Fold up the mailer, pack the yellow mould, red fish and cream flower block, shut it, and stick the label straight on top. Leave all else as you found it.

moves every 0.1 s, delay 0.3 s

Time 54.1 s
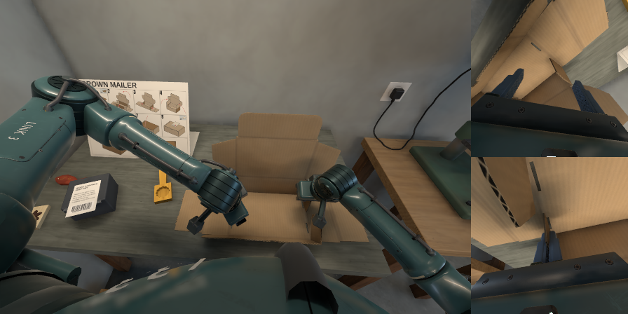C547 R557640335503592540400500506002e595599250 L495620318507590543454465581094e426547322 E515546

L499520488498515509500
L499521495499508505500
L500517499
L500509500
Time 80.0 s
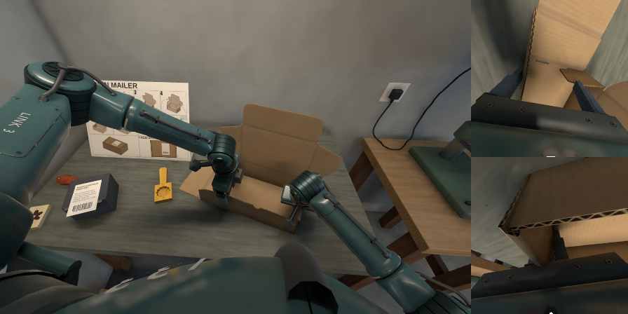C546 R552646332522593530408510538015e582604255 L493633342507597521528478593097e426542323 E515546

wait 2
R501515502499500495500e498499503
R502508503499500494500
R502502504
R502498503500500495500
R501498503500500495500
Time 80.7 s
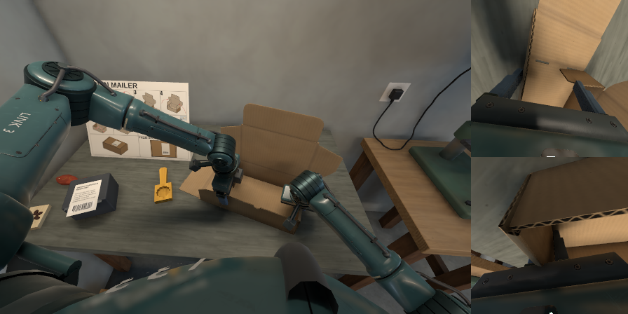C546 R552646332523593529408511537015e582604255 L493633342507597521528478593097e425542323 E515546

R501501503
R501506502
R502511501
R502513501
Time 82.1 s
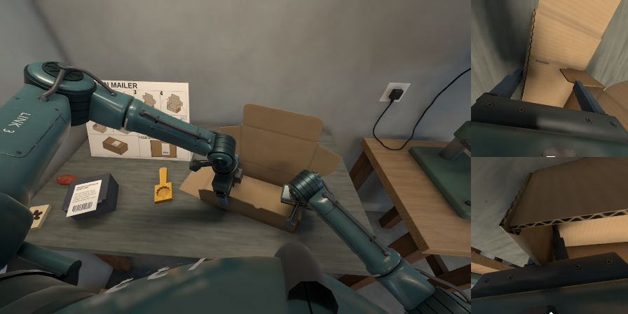C546 R552645332524592531408512536016e582603256 L493633342507598521528478593097e426542323 E515546

R508524498
R508526498
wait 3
R509522498499501494490
R509520498498501492500
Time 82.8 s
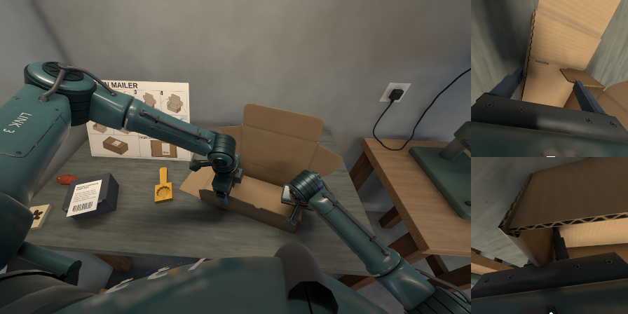C546 R553646332524592530408512536017e582603256 L493633342507597521528478593097e426542323 E515546

R509519498498502492500
R509519498498502492500
hold
R509519498498503492500
R509519498498503491491
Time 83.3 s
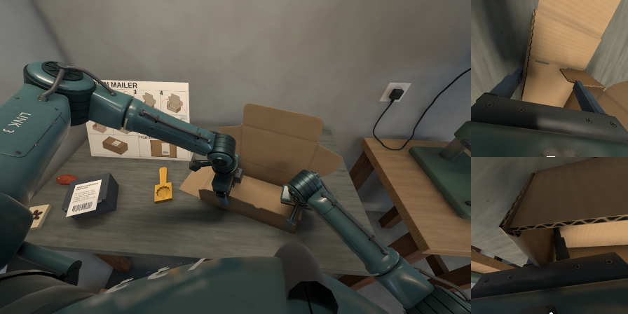C546 R553646332525592529407514535018e582603256 L493633342507597521528478593097e426542323 E515546

R509519498498502491491
R509519498498502491492
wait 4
R509519498499502493509
R508520498499502495510
R507521499501503497504
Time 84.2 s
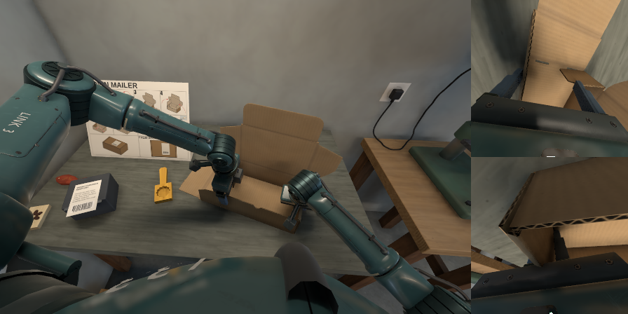C546 R552646332525592529407514535017e582603256 L493633342507597521528478593097e426542323 E515546

R506522500502502498500
R506523500
R506525499
R507527499
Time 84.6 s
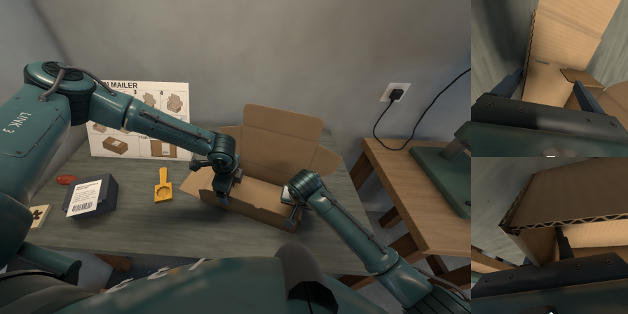C546 R553646332526592528408514536027e582603256 L493633342507597521528478593097e426542323 E515546

R507528499
R507528499501501497500
hold
hold
R506521500502501497500
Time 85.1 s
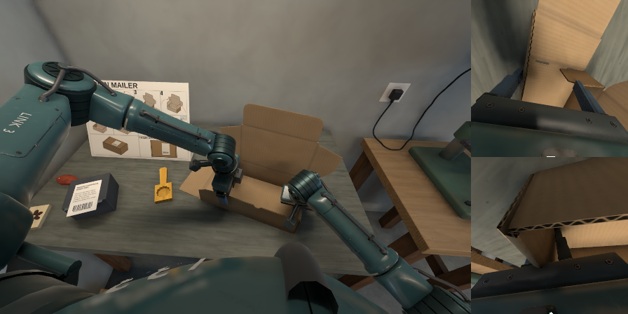C546 R553646332525593529408514536022e582603256 L493633342507597521528478593097e426542323 E515546

R504515501502501497503
R502509502503501498500
R499502503504501499500
R498498503503501499500e502498501
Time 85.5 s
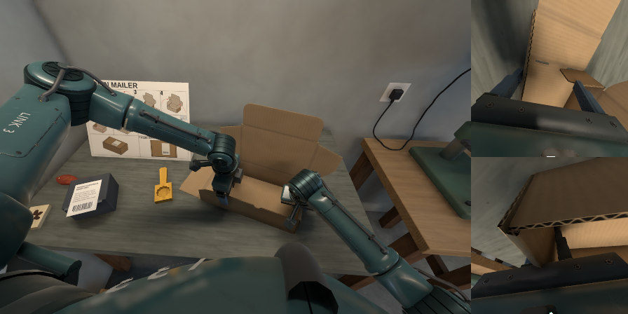C546 R553646332524593528408513536023e582603256 L493633342507597521528478593097e426542323 E515546

R498494503
R499495502
R500499501501500500500
hold
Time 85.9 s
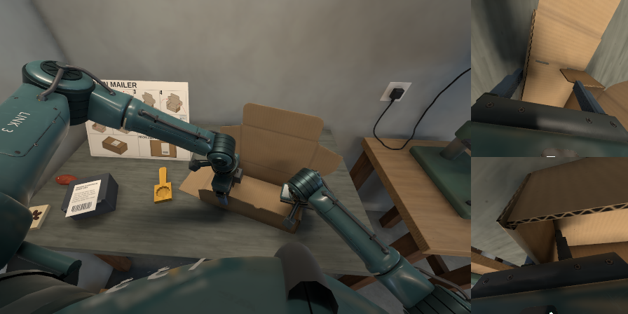C547 R551644332524593529408512537026e582603255 L493633341506598521528478593097e425542322 E515546

hold
hold
hold
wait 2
R501503502
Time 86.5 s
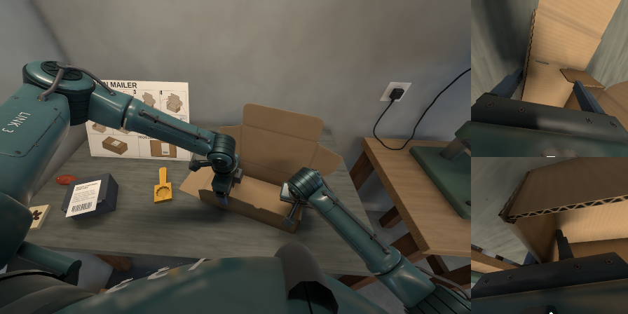C547 R551643332524592531408512537026e582603256 L493633341506598521528478593097e425542322 E515546

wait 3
L498509497496500501500
L498506497497500501504
L499503498498500501500
L500501500499500500500
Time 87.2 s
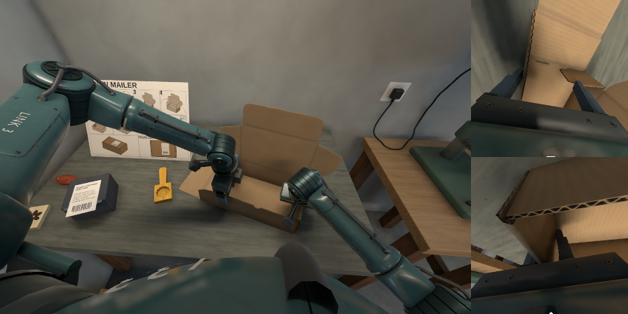C547 R551643332524592531408512537026e582603256 L493633341506598521528478593096e425542322 E515546

L500501500499500500500
hold
R500501500 L500501499
hold
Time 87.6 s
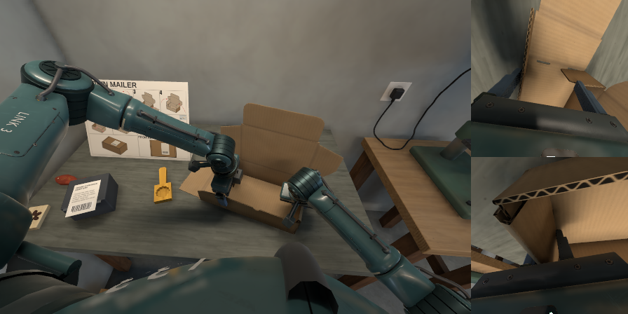C547 R551643332524592531408512537026e582603255 L493633340507597522528477593101e425542322 E515546

L500501500499500500496
hold
R500501500500500499496 L500501501
R502501501
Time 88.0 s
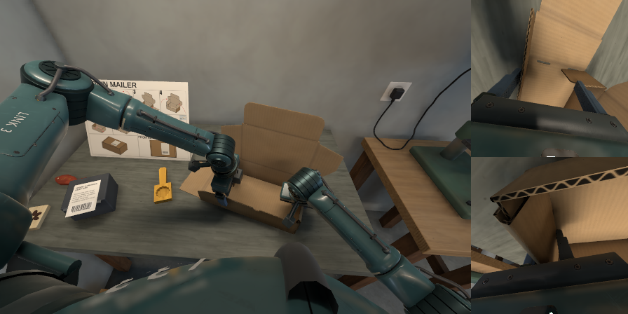C547 R551643332524592531408512537026e582603255 L493633340507597521528478593101e425542322 E515546

R503500501499500499496 L500501501
R503500501499500499496
R501501501500500499496
R501503500500500499496
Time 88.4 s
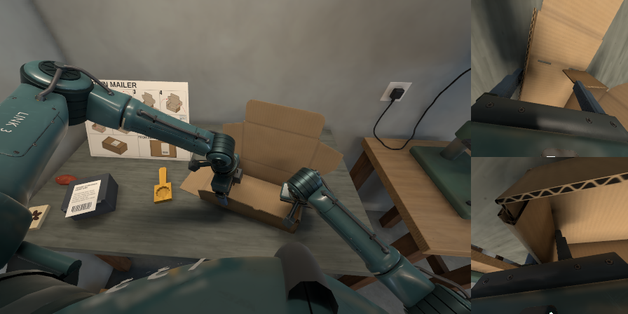C547 R552643332525592531408512537022e582603255 L493633340507598521528478593097e425542322 E515546

R501507500500500499496
R501511499
R502515499
R503518498
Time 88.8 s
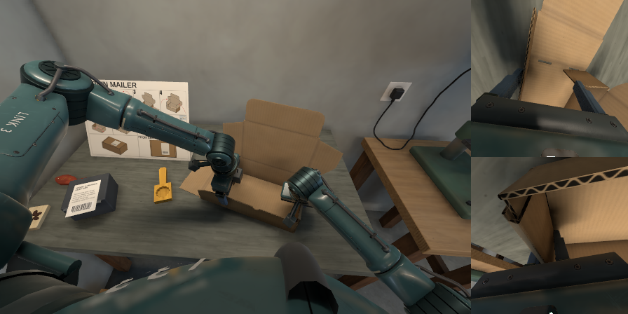C547 R552643333525592530408513537016e582602256 L493633341507598521528478593097e425542322 E515546

R504520497
R504519498498500498500
hold
R504517498
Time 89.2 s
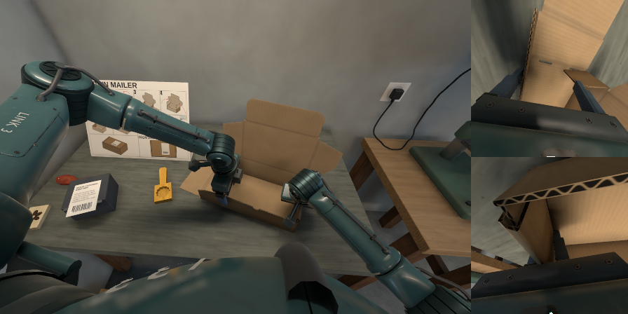C546 R553645333524592531408512537016e582603256 L493633341507598521528478593097e425542322 E515546

hold
hold
L501501502500500501500
hold
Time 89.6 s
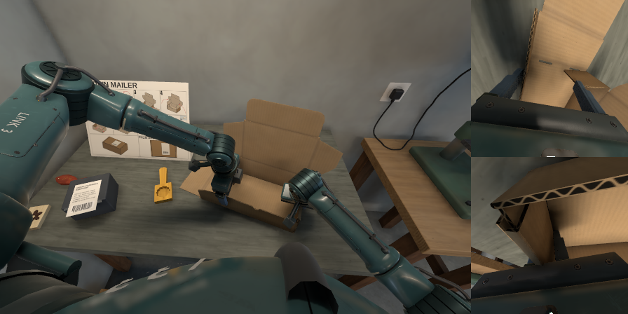C546 R553645333524592530408512537016e582603256 L493633341507598521528478593097e425542322 E515546

hold
hold
hold
hold
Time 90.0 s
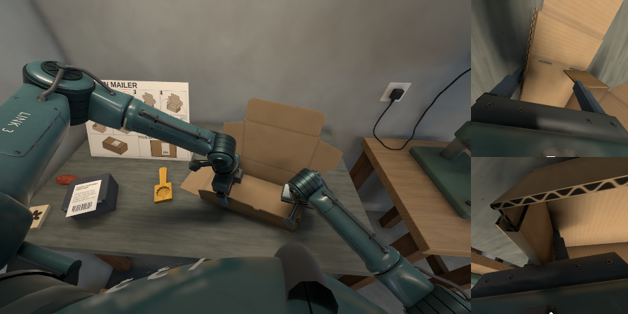C546 R553645333524592530408512537016e582603256 L493633341506598521528478593097e426542323 E515546

hold
hold
hold
hold
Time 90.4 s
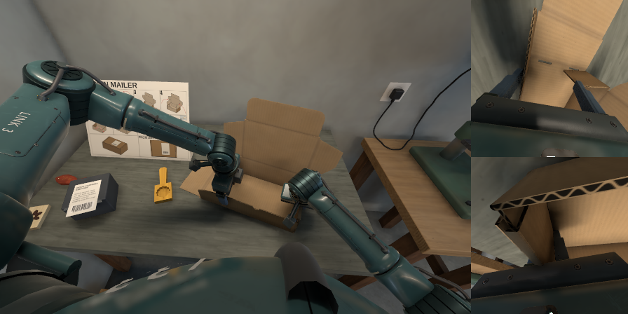C546 R553645333524592530408512537016e582603256 L493633341506597521528478593097e426542323 E515546

L500496501
L500490501499501500513
L498488506497505501500
L495490510496508501500
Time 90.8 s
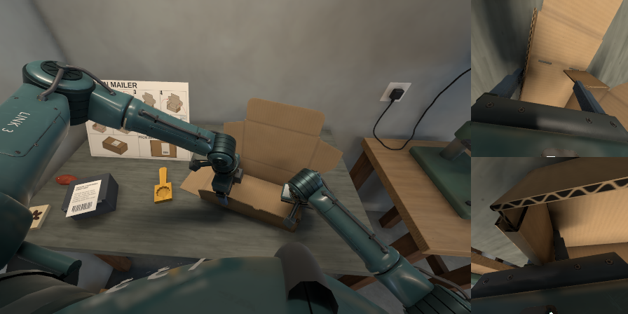C546 R553646333524592530408512537016e582603256 L493633341506597521528478593097e426542323 E515546

L497496511497506501500
L501502509
L503507507
L503510505e505503502
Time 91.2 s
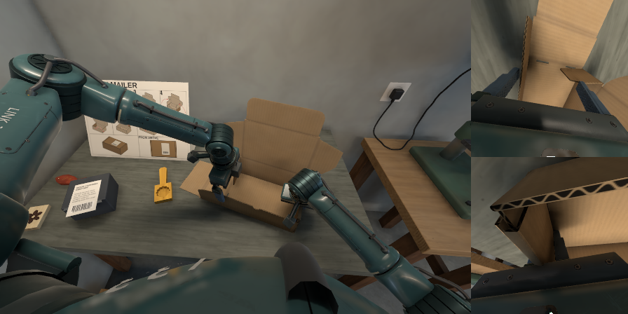C546 R553646333524592530408512537016e582603256 L491628343507598518535481592110e423539322 E515546

L502510504e505502502
L501510503
hold
L500506502
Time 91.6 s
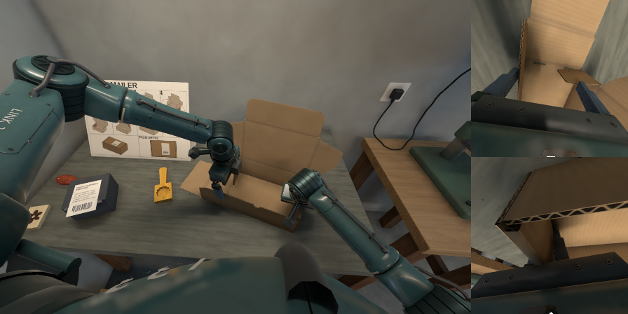C546 R553646333524592530408512537016e582603256 L492630345507598516537483591110e425540322 E515546

L500506502
hold
hold
R503512499 L500507501499500501496
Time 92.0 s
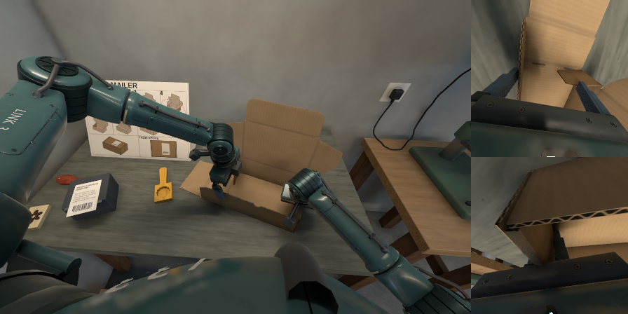C546 R553646333524592529408512537016e582603256 L492631345507598517537482591110e425540323 E515546

R503510499 L499509500499500501492
R503509499 L499510499
L499509500
hold
R503510499
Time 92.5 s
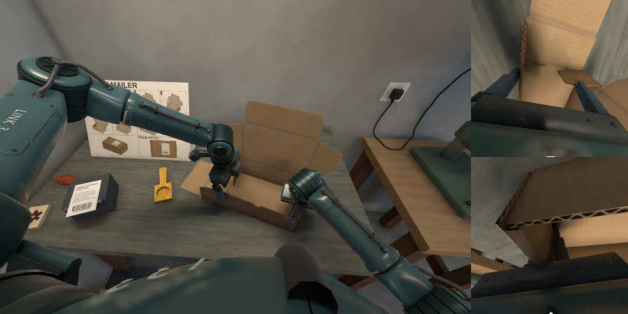C546 R553646333524593529408512538016e582603256 L492632345507598517537481591103e425540323 E515546

R503512499
R503515499
R504517499
R504518499
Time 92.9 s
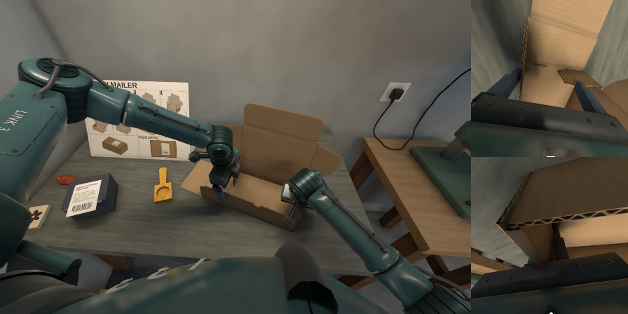C546 R553646333524593529408512538016e582603256 L492632345507598518537481591102e425541322 E515546

R504519499
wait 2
R504520498
R504521498
R505523498
R505524498
L499507500497499501500
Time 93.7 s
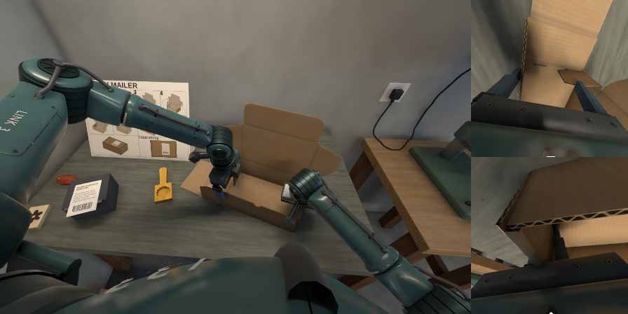C546 R553646333524592529408512538016e582603256 L492632345507598518537480591102e425541323 E515546

hold
hold
hold
hold
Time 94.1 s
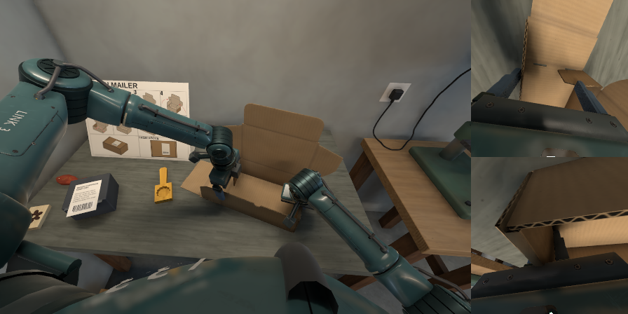C546 R553646333524593529408512538016e582603256 L492632345508598518536480591102e425541323 E515546

hold
R505524498
R506526498
R507527498
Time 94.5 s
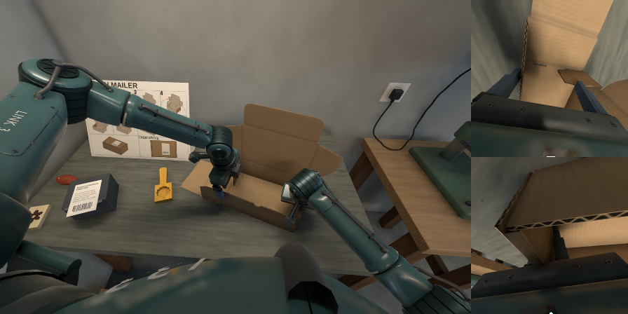C546 R553646333524593529408512538016e582603256 L492632345508598518536480591102e425541323 E515546

R507528498
R507529498
hold
hold
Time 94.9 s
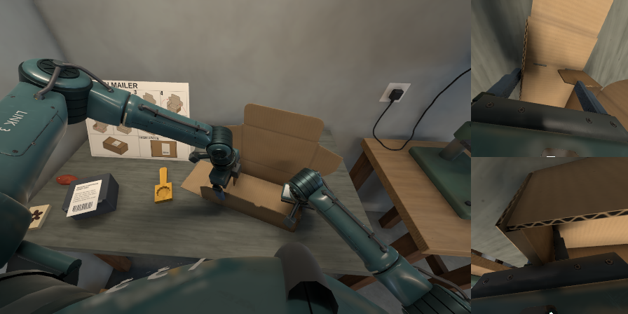C546 R553646333523593529408512538016e582603256 L492632345508598518536480591102e425541323 E515546

R507526499501500495490
R508524501500500493500
R508523501499500492500
R508523501499500491500
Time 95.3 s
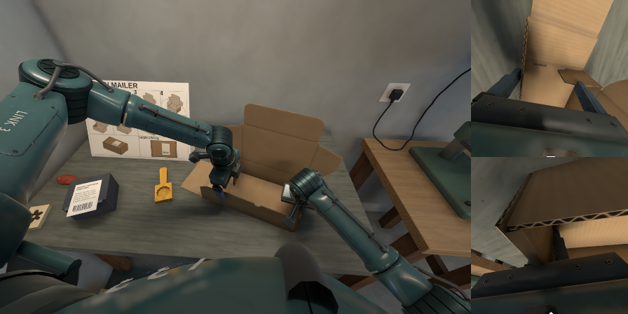C546 R553646333524593529408512538016e582603256 L492632345508598518536480591102e425541323 E515546

R508523501499500490500
R508522501499500491508
R507521501500500493500
R506518502501501495510
R504513503502501498500
R502507503502501499500
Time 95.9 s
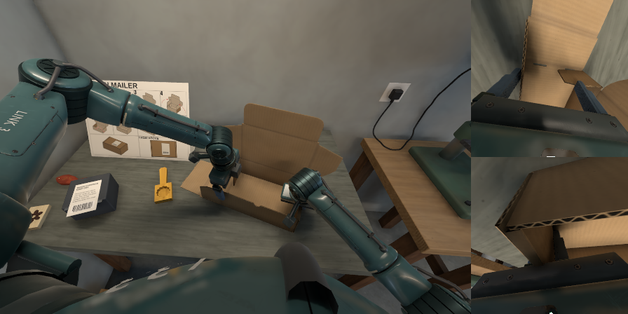C546 R553646333524593528408512537016e581603257 L492632345508598518536480591102e425541323 E515546

R501501504502501499500
R499496505
R499496504
hold
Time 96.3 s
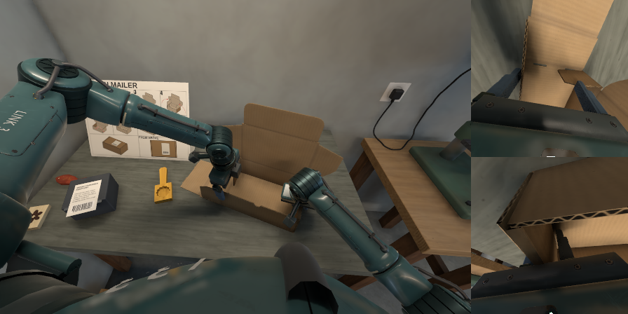C546 R553646333523593528408512537026e581603256 L492632345508598518536480591102e425541322 E515546

R500501501501500500497
hold
hold
R500501500
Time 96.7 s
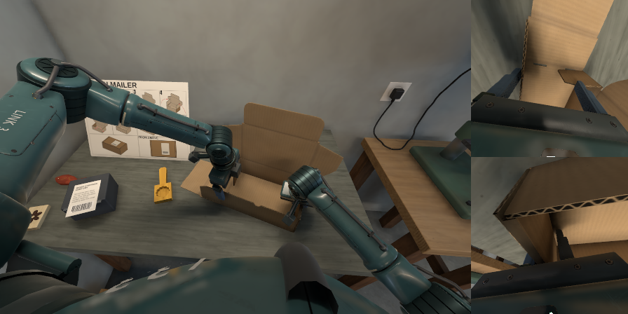C547 R552644334525592530408512538026e581603256 L492632345508598518536480591102e424541322 E515546

hold
hold
hold
hold
